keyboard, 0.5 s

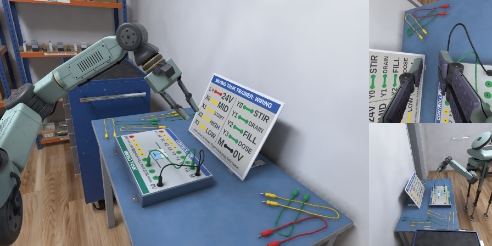R 28 253 619, 64 76 -10, -71 54 -45, 25. Base. Camera 560, 3 43 90, 100 -6 0

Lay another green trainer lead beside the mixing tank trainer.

> w1 B 42 -91 0.0
